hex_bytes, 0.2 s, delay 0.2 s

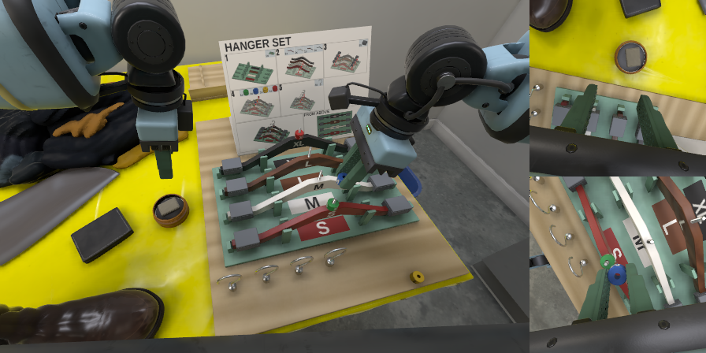R 147 336 262, -26 97 -1, 0 1 100, 21. L -173 308 277, -22 98 -5, -23 0 97, 48. Base. Head -2 52. Camera 534, 0 79 61, 100 0 0

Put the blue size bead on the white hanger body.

82287382B7E07FB87EFF28008008008008008008F3800800800800800
